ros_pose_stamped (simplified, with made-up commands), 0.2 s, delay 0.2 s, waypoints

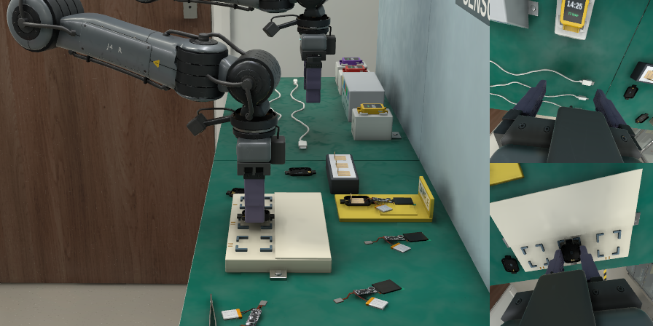R 341 -367 47, 0 0 -100, 0 -100 0, 34. L 451 104 109, 0 0 -100, 0 -100 0, 94. Base. Camera 366 -1435 521, -3 94 -35, 100 3 -1
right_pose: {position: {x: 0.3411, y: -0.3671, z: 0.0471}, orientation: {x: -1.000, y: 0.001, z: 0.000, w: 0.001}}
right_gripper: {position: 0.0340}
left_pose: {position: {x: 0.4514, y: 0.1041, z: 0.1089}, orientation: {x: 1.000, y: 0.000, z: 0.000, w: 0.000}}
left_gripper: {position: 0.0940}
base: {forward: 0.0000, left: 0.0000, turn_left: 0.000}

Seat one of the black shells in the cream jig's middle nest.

right_pose: {position: {x: 0.3410, y: -0.3651, z: 0.0411}, orientation: {x: -1.000, y: -0.002, z: 0.003, w: 0.001}}
right_gripper: {position: 0.0241}
left_pose: {position: {x: 0.4512, y: 0.1041, z: 0.1085}, orientation: {x: 1.000, y: 0.000, z: 0.000, w: 0.000}}
base: {forward: 0.0003, left: 0.0005, turn_left: 0.000}
